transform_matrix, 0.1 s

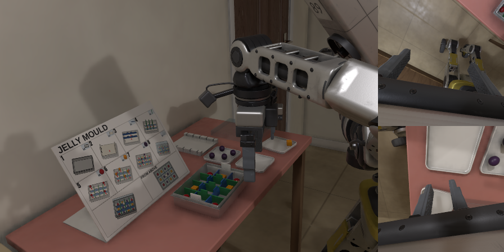R 315 -320 93, 1 0 -100, 100 2 1, 31. L 288 282 315, 0 0 -100, 0 -100 0, 110. Base. Camera 211 890 647, 29 -88 -38, -96 -28 -8
right matrix: -0.022 1.000 0.013 0.315 1.000 0.022 0.004 -0.320 0.004 0.013 -1.000 0.093; gripper: 0.031
left matrix: 1.000 -0.001 -0.001 0.288 -0.001 -1.000 -0.002 0.282 -0.001 0.002 -1.000 0.315; gripper: 0.110
base: 0.000 0.000 0.000

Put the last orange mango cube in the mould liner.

right matrix: -0.078 0.997 0.005 0.276 0.997 0.078 0.001 -0.372 0.000 0.005 -1.000 0.091
left matrix: 1.000 -0.001 0.000 0.288 -0.001 -1.000 -0.001 0.282 0.000 0.001 -1.000 0.315
